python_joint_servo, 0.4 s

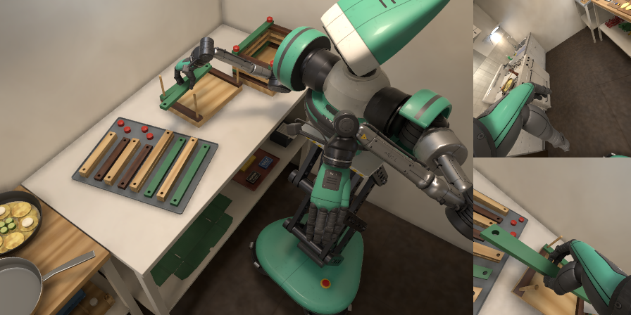R joints -26 25 62 128 19 -99 37, 189 -609 202, 0 0 -100, 25 -97 0, 25, tips 15 27 124, 24 67 125, 6 67 125, -10 43 56, -22 42 51. L joints 107 53 -71 121 75 -115 87, 409 198 450, 0 1 -100, -87 -50 0, 96, tips 15 12 123, 21 -106 124, 4 -106 125, -13 -107 122, -28 -104 102. Torso joints 388. Base. Camera 851 445 1244, -41 -48 -77, -74 67 -3
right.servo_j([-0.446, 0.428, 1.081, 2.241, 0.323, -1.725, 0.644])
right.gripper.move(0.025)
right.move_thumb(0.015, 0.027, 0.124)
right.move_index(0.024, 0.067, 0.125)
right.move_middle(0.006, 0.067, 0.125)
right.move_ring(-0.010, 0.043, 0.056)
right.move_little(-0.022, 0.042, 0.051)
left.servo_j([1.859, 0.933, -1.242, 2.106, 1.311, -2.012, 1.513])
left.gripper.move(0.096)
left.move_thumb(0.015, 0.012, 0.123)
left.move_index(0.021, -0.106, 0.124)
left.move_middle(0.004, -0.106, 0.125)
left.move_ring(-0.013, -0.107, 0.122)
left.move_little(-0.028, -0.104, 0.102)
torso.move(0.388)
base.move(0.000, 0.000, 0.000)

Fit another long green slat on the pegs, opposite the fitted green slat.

right.servo_j([-0.561, 0.229, 1.359, 2.313, 0.441, -1.669, 0.491])
right.gripper.move(0.010)
right.move_thumb(0.016, 0.046, 0.119)
right.move_index(0.022, 0.056, 0.122)
right.move_middle(0.006, 0.059, 0.122)
right.move_little(-0.021, 0.042, 0.051)
